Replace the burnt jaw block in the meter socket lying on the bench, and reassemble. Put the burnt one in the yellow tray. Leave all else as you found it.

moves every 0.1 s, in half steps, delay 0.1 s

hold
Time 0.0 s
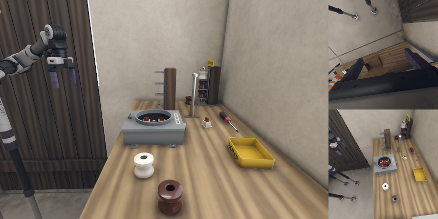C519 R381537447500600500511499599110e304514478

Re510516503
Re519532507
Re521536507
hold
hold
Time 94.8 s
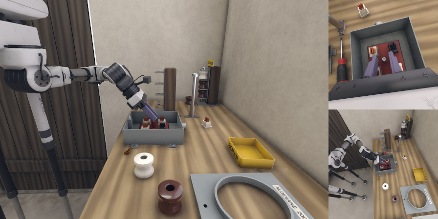C519 R492564409564577503505500400029e406528483

R498526499
R498520499
R500512500
hold
hold
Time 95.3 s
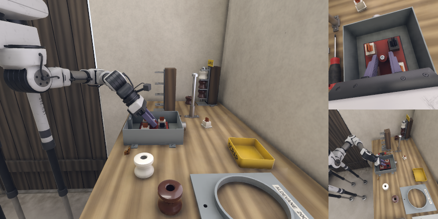C519 R492570409564577503505500400029e405532483

R500502500500500500471
hold
hold
hold
hold
hold
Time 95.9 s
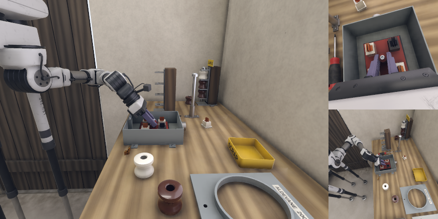C519 R492570409564577503505500400019e405532483

hold
R501494498
R501488498
R500488500
R499490502
hold
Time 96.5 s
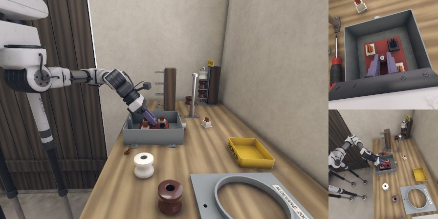C519 R492568409564577503505500400019e406531483

R500496500
hold
hold
hold
R500472500
R500446500e509462498
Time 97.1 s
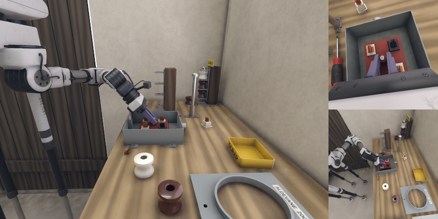C519 R492568409564577503505500400019e406531483

R504436495
R513438485
R529448461
R546458437
R556466425502500501500
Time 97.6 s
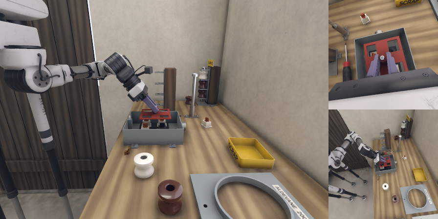C519 R495553405564577503505500400019e413521481

R558466419
R558468417
R558472417
R560484418
R558500419
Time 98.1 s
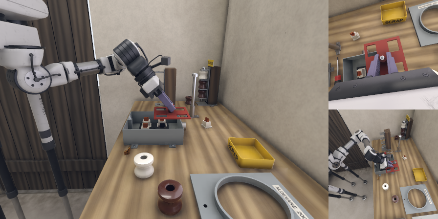C519 R511544383563577504505500400019e440512464

R553530426
R544560438
R530586457
R518596474
R507588490
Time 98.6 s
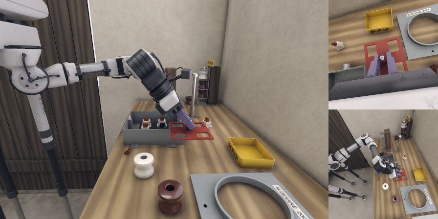C519 R524554365564577504505500400019e455515448

R501570496
R500538500
R499512502
hold
hold
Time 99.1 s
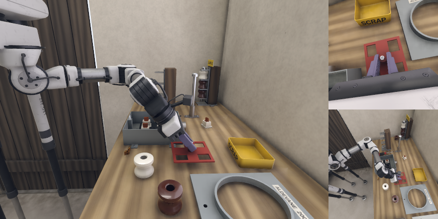C519 R525569364564577503505500400019e456523447

hold
R498516499
R498530499
R501530498
R501520498
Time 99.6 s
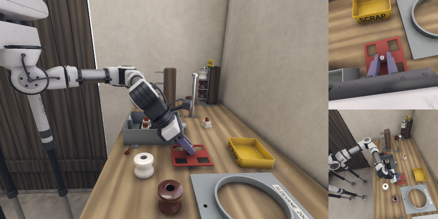C519 R524573364564577503505500400019e456525447

R500516500
R500514500
hold
hold
R498502501
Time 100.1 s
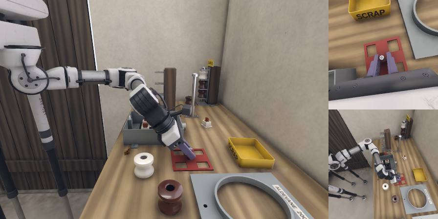C519 R525576364564577503505500400019e456527447

hold
R500502500501502502517
hold
hold
hold
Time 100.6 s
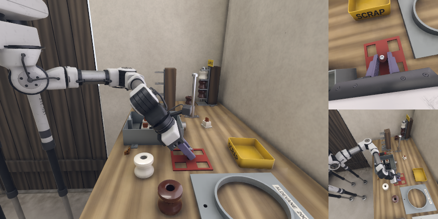C519 R524577364563577503504500400030e456527447

hold
hold
R500496500
R500476500
R500454500
R500446500
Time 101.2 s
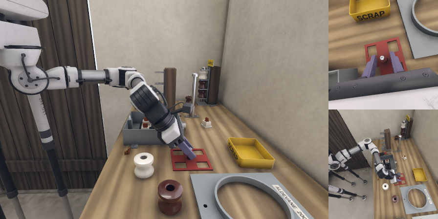C519 R524575364563577503504501400036e456526447

R502452501e502470499
R502472501e501476498
R500490500e500492500
hold
hold
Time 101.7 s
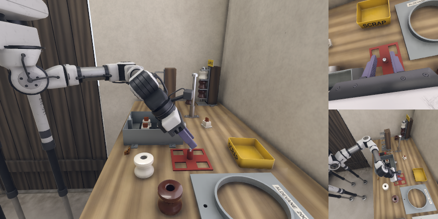C519 R524565364563577503504500400036e456520447

R487476521500498500506
R474454544
R462442564
R455446572
R449462581
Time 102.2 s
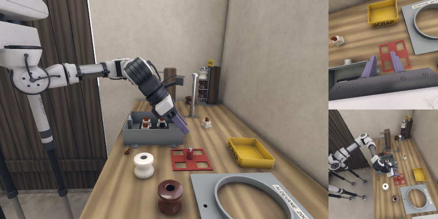C519 R518556374563577503505500400042e450517454

R447480586500500500500
R447504586
R448524583
R456534568500500500500
R468534551
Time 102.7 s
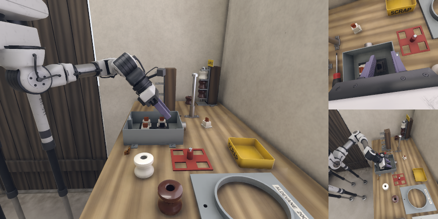C519 R504555396564577503505500400042e429517473

R484522526
R495508509
hold
R500500500
R500502500
R500522500
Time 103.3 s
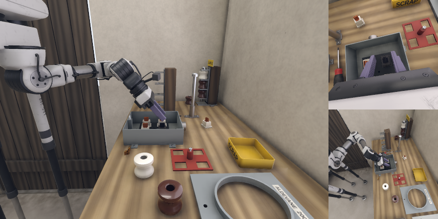C519 R501559401564577503505500400042e420521478

R500542500
R500548500
R500542500
R500532500
R500524500
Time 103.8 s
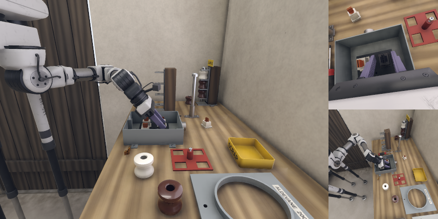C519 R501569401564577503505500400042e420526478

R500514500
hold
hold
R500500500499500498460
R500500500499500498460
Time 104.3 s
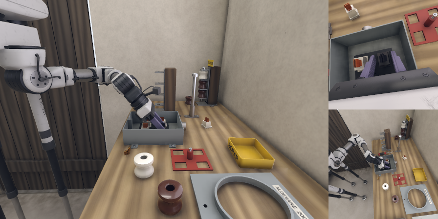C519 R501571401564577503505500400042e419528478

R498500499500500500460
R499500498499500502465
R501500498
R500500500500500500500
hold
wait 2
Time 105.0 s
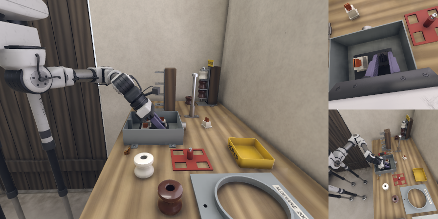C519 R501571401564577503505500400026e419528478

hold
R500486500
R500468500e501474502
R500450500
R502438499
R514434494
R531440488500502500500
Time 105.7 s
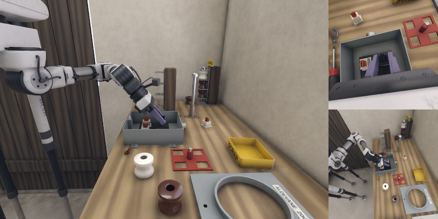C519 R501562401564577503505500400026e420522478

R560456474
R586472463500504500500
R599482457502506501500
R599486455501506498500
R599492455501506498500
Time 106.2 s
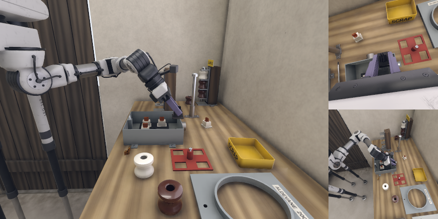C519 R519551394563578501502500400026e434516469

R601502457500506500500
R601512455500506500500
R599520455
R599524457501504498500
R598530458501506498500
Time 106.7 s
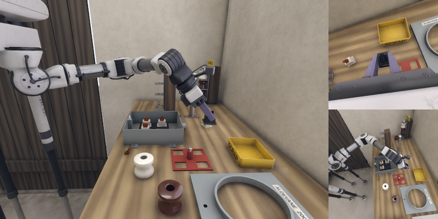C519 R546552381563578498497500400026e452517452

R596534458501506498500
R592536459501506498500
R577532467
R557524475501504498500
R531514486
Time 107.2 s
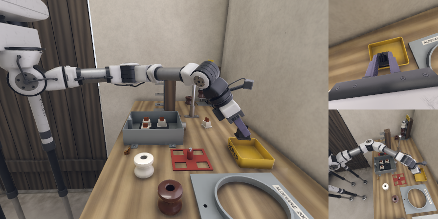C519 R570560370563578496492501400026e464521431

R511506497
hold
hold
R499510498
R499520498500498500500
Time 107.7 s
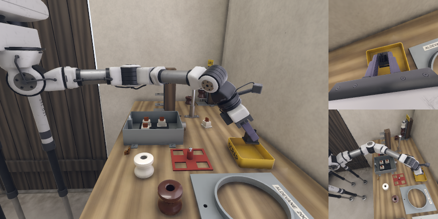C519 R574562369563577495491501400026e466522427

R499534498
R500544500
R500542500
R500534500
R500524500
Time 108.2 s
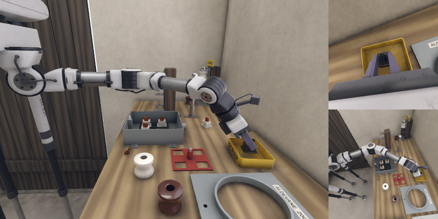C519 R574571368563577496492501400026e466527427

R500520500
hold
hold
R499504502499500502516
hold
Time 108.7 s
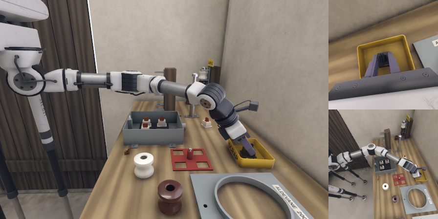C519 R574575368563577495492501400026e466529427

hold
R500502500
R500494500
R500474500
R500454500
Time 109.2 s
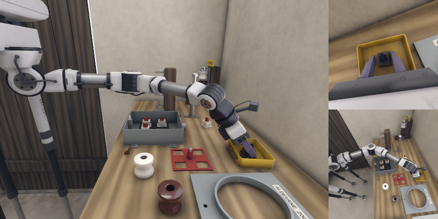C519 R574575368563578495492500400042e466529427

R500446500
R500450500
R500472500
hold
hold
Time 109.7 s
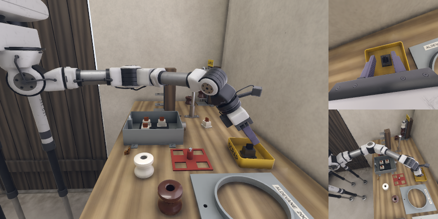C519 R574564368563578495492500400042e466523427

hold
hold
R488496532500494500512
R476494566500488500500
R468492593500484500500
R464492600499484502500
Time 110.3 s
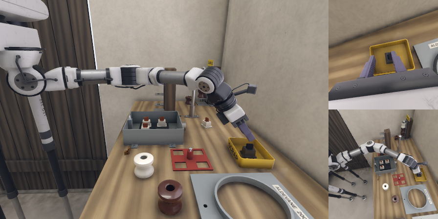C519 R571563375563578498497500400050e464523433

R465494604499482502500
R465494604499480502500
R463494604500480500500
R462494606500482500500
R464498606500480500500
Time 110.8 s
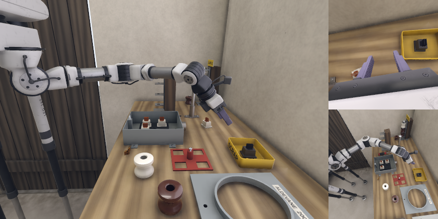C519 R562561403562578508514500401054e452522452

R466504600501480498500
R471514581502482499500
R478520558501486498500
R489516530500492500500
hold
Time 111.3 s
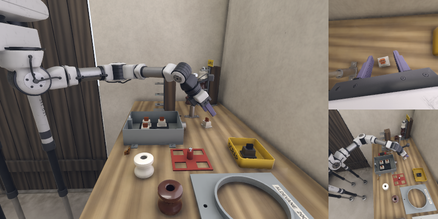C519 R553563426561577519530500404054e441523464

hold
hold
R501520498
R499542498500498500500
R498548499
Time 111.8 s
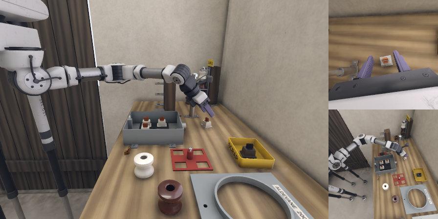C519 R553565428561577520531500405054e441524464

R500540500
R500532500
R500524500
R500514500
hold
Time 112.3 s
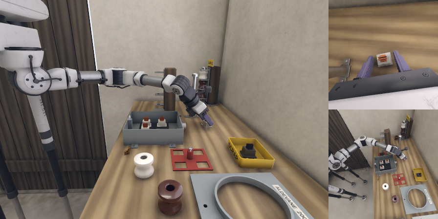C519 R553575427561577520531500405054e441529464

hold
R500500500500500500460
R500500500500500500460
R500500500500500500460
hold
R500500500500500500460
R500500500500500500463
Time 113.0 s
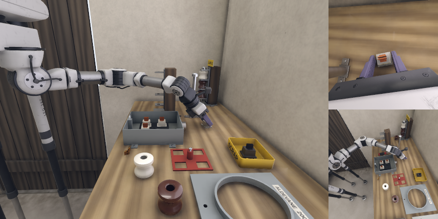C519 R553576427561577520532500405037e441529464

hold
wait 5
R498474499e499480502
R494448498500496500500e502466501
R476434491496482505500
R456438479493466510500
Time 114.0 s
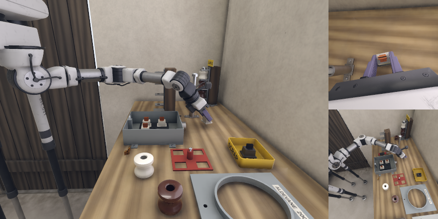C519 R552569427560577522534500406032e441526464

R438438471492452512500
R425438465492442512500
R417442463495438511500e529452467
R414450460497436510500e529432461
R412462459502434507500e521412458
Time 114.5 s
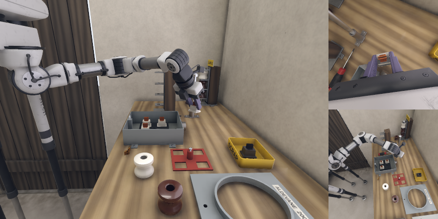C519 R533553419537584539574499433032e446515459

R410476458505434504500e519404449
R406496457510434501500e516412446
R403512454513436500500e518426441
R407526455516442496500e521456444
R418536461516448496500e522472446
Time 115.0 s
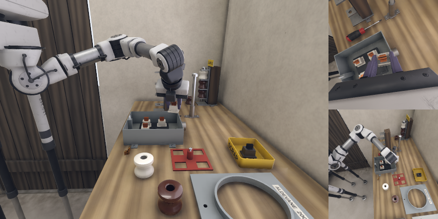C519 R509551407508581559599502485032e451493446

R449546476511466497500e520492462
R478548489504486499500
R494534498
hold
hold
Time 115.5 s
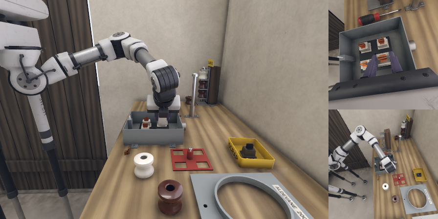C519 R500561403497577564600500505032e455491439

hold
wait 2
R501508498501500498500
R499520496
R499534498501500498500
R500540500
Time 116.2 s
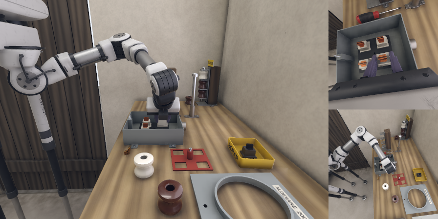C519 R500564402498577564600499505032e455492438

R500532500
R500520500
R500516500
R500514500
R500508500
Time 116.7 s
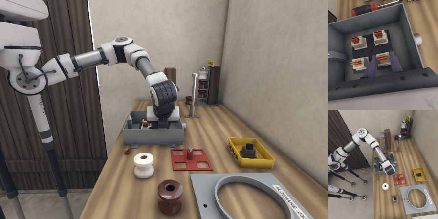C519 R500571402498576564600499505032e457496438

hold
hold
R500502500500500500510
hold
hold
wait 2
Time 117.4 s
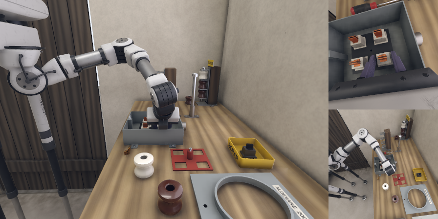C519 R500572402498577564600499505042e457497438

R500498500
R500486500
R500462500
R500448500
R500448500
R500464500
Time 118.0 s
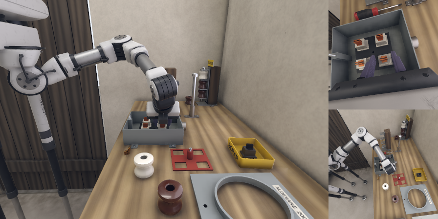C519 R500565402498577564600499505042e456493438

R500484500
R500496500
hold
hold
R507490490491518503500
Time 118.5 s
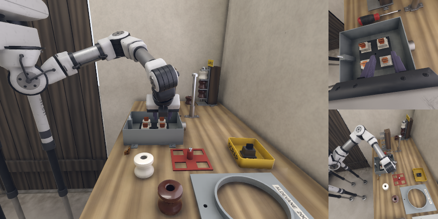C519 R499560402498577564600499505042e455491438

R518480476483538507500
R529480461481552507500
R537488446481560507500
R542494435484566506500
R544496432487568502500
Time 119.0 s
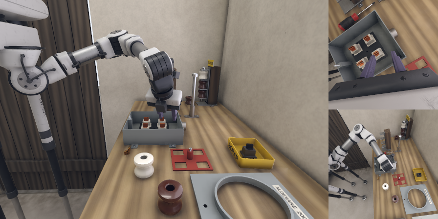C519 R506556392517585549593503464042e453489441

R546500430490570499500
R546502430493570494500
R544506432497568491500
R541508433502568488500
R539514439505568483500
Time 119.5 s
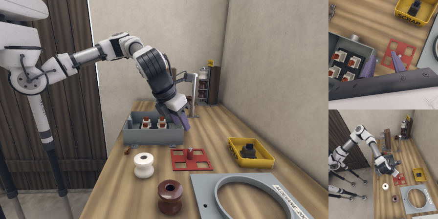C519 R518557374544586525553497415042e454491440

R534522450508564481500
R522528467510552482500
R512526481508540486500
R505518491505522491500
hold
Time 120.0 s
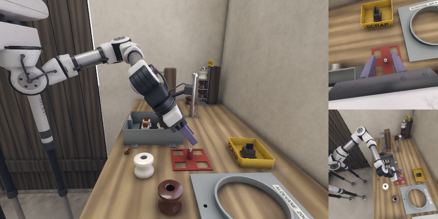C519 R525562364564577505507501400042e454495442

hold
hold
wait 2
R502500501
hold
hold
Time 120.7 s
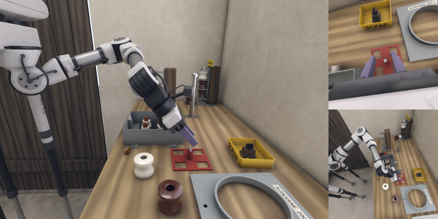C519 R525563364564577504506500400042e454496443

hold
R498508499500502500500
R496518499
R498532499498502501500
R500542500
R500544500500500500500
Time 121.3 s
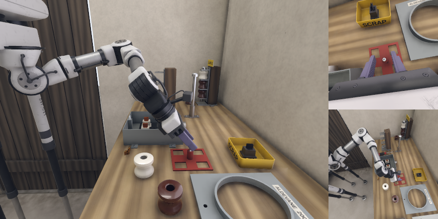C519 R525568363564577503505500400042e455498443

R498540499
R498530499
R500522500
R500512500
hold
